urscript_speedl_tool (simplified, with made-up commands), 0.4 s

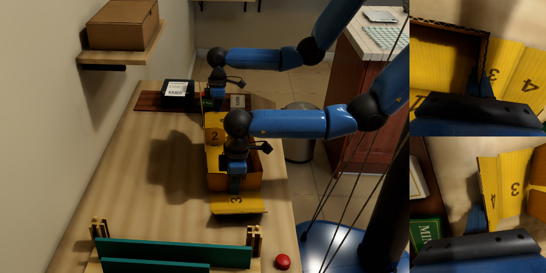R 44 734 1166, 1 97 -22, 4 -22 -97, 0. L 82 740 797, 0 100 0, 4 0 -100, 6. Base. Camera 755, 0 57 82, 100 0 0

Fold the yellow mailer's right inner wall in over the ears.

right: speedl(in_tool([0.000, 0.096, 0.007, -0.51, 0.00, 0.00]), a=5)
right: rq_move(255)
left: speedl(in_tool([0.000, 0.000, 0.000, 0.00, 0.00, 0.00]), a=5)
left: rq_move(255)
set_base([0.000, 0.000, 0.000])
